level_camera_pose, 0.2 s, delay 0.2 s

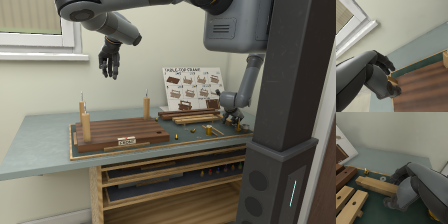R 340 400 1185, -19 84 51, 94 0 35, 38, tips 17 19 123, 26 73 125, 6 74 125, -13 40 66. L -231 151 994, 0 100 -1, 60 -1 -80, 44, tips 17 -16 124, 26 -77 124, 6 -77 124, -13 -40 66. Base. Camera 432, 1 29 96, 100 -4 0
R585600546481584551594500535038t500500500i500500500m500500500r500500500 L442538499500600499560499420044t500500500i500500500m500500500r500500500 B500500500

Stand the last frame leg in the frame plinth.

R585600546481584551594500535008t500506500i499491499m500491500
